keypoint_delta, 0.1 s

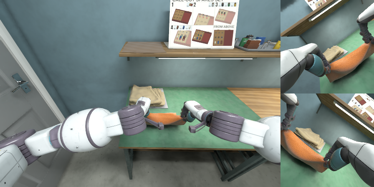R 252 468 400, -2 94 33, -6 -33 94, 0, tips 21 46 154, 29 67 156, 5 64 155. L 26 450 407, 6 94 33, -16 34 -93, 0, tips 20 -47 154, 27 -60 154, 6 -65 156. Base. Head 0 37. Camera 1403, 0 60 80, 100 0 0

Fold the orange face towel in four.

R499519484502504488502506488t503524491i500480492m501493496 L501519484498504488498506488t504475491i501513494m501510494 B500500500
